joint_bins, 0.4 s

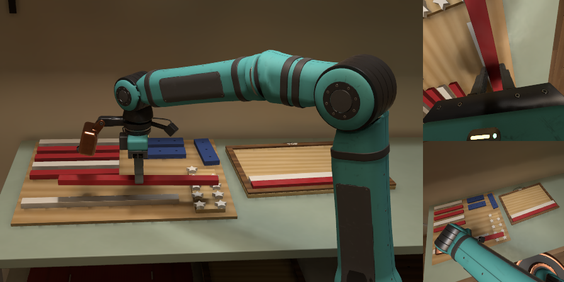R joints -64 6 103 0 72 -42, 346 574 103, -1 -3 -100, -97 -26 2, 27. Camera -910 201 823, 89 14 -43, 17 -98 5

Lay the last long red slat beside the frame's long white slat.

158 118 139 133 135 93 45
